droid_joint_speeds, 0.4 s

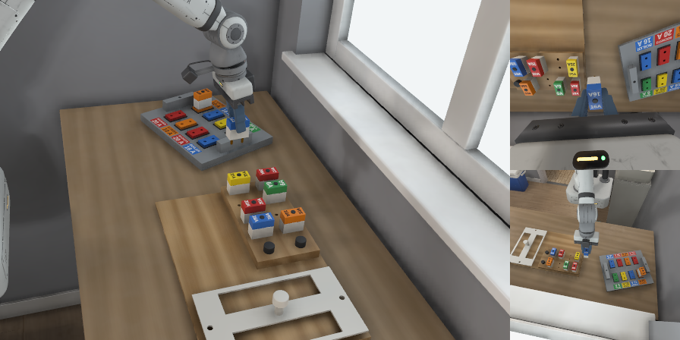R joints -15 35 93 -3 43 11, 656 152 168, 18 1 -98, -10 99 -1, 23. Torso joints 503. Camera 309 -837 776, 31 76 -57, 94 -32 7

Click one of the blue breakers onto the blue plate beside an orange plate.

[-0.34, 0.27, -0.37, -0.02, 0.12, 0.14, 1.00, 0.000]
